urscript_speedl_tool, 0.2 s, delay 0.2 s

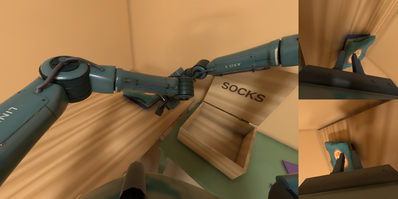R 121 359 515, -42 76 51, 61 65 -46, 23. L 38 357 405, -33 74 59, -61 -64 46, 23. Base. Head -6 41. Camera 461, 0 66 75, 100 0 0

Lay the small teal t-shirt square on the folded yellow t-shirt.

speedl(in_tool([-0.011, -0.042, -0.061, -0.29, 0.00, -0.04]), a=5) # right
rq_move(201) # right
speedl(in_tool([0.006, 0.040, -0.061, 0.28, 0.00, -0.08]), a=5) # left
rq_move(201) # left
set_base([0.000, 0.000, 0.00])
set_head([0.00, 0.00])
